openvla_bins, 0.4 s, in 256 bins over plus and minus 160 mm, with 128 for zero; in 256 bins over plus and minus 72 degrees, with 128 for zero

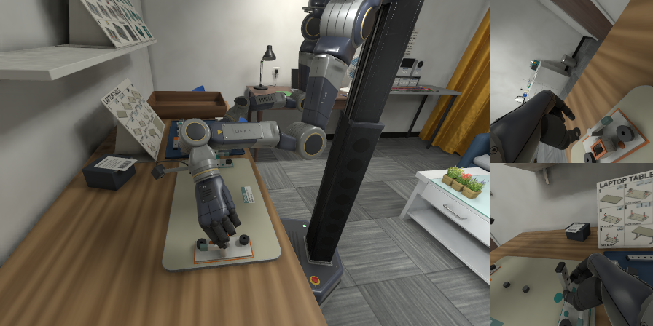R -118 -60 899, 3 96 -28, -99 -1 -15, 6, tips 15 33 125, 16 63 125, 7 45 63, -10 43 56, -22 42 51. L -49 169 502, 32 82 48, -13 -46 88, 7, tips 15 -31 124, 15 -63 126, 7 -44 74, -10 -40 66, -21 -39 60. Base. Camera 1298, 5 -86 -51

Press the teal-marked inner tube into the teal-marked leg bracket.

128 126 126 128 128 128 0 129 131 126 128 126 126 128 128 128 128 128 128 128 128 128 128 128 128 128 128 128 20 128 128 128 128 128 128 128 128 128 128 128 128 128 128 128 128 128 128
